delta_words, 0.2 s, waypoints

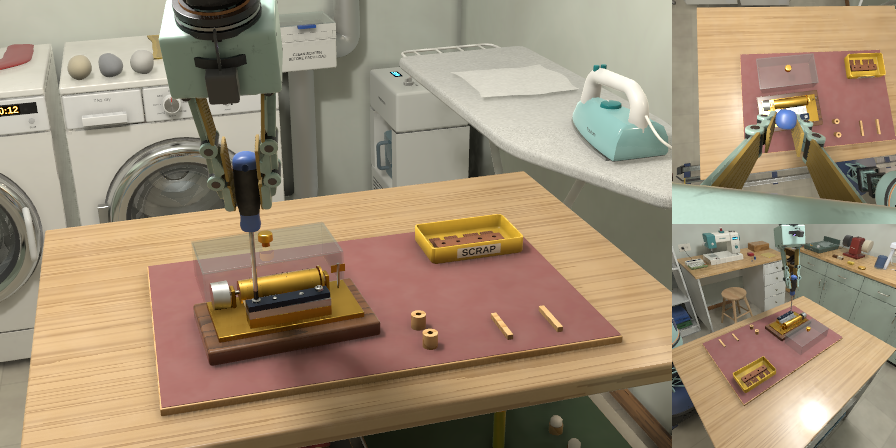R -122 413 1032, 2 94 34, 100 -3 1, 30. Camera 652, -1 41 91, 100 3 0

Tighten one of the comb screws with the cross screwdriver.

R down 3 cw 4 close 30
